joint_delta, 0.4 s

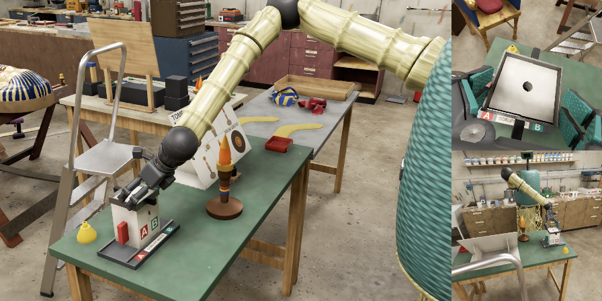R joints 110 14 47 101 55 52 109, 843 26 166, 63 -2 -78, -4 -100 0, 103. Torso joints 806. Camera 218 790 733, 39 -83 -41, -90 -43 1

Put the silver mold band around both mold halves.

R478496495491476499515488
